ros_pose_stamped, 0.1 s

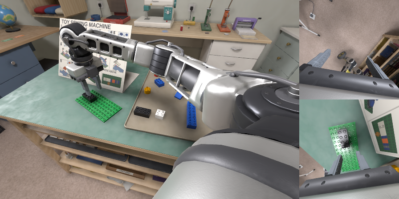R 560 -219 75, 1 0 -100, 13 -99 0, 42. L 300 471 123, 0 0 -100, 72 -69 0, 110. Base. Head -47 42. Camera 97 -61 407, 51 -54 -67, -73 -68 0
right_pose: {position: {x: 0.5597, y: -0.2188, z: 0.0748}, orientation: {x: -0.998, y: -0.067, z: -0.004, w: 0.001}}
right_gripper: {position: 0.0424}
left_pose: {position: {x: 0.3002, y: 0.4709, z: 0.1232}, orientation: {x: 0.920, y: 0.392, z: 0.001, w: 0.001}}
left_gripper: {position: 0.1100}
base: {forward: 0.0000, left: 0.0000, turn_left: 0.000}
head: {pan: -0.820, tilt: 0.734}

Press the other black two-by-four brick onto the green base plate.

right_pose: {position: {x: 0.5109, y: -0.2397, z: 0.0768}, orientation: {x: -0.995, y: -0.102, z: 0.000, w: -0.001}}
left_pose: {position: {x: 0.3002, y: 0.4709, z: 0.1230}, orientation: {x: 0.920, y: 0.392, z: 0.001, w: 0.000}}
